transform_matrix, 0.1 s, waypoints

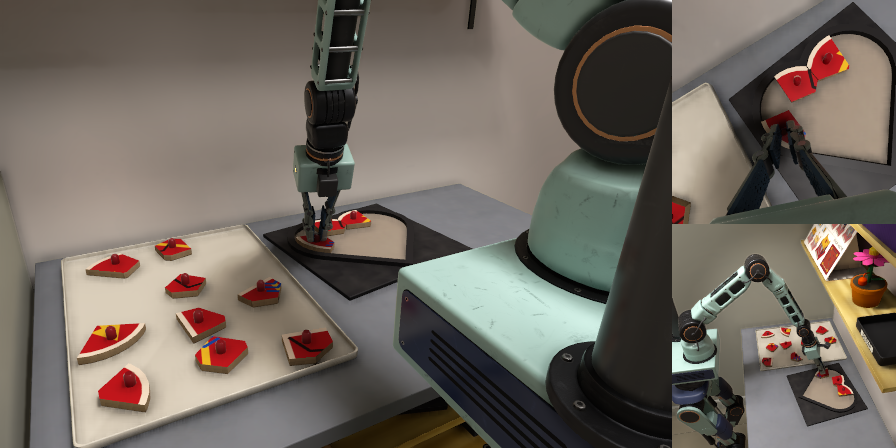R 598 -6 829, 34 -9 -94, -25 -97 0, 12. Base. Camera -178 370 1227, 80 -43 -41, -47 -88 2
matrix: 0.907 -0.254 0.335 0.598 -0.239 -0.967 -0.086 -0.006 0.346 -0.003 -0.938 0.829; gripper: 0.012
base: 0.000 0.000 0.000

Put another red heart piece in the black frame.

matrix: 0.911 -0.249 0.330 0.597 -0.231 -0.968 -0.093 -0.005 0.343 0.008 -0.939 0.826; gripper: 0.006
base: 0.001 0.000 -0.001
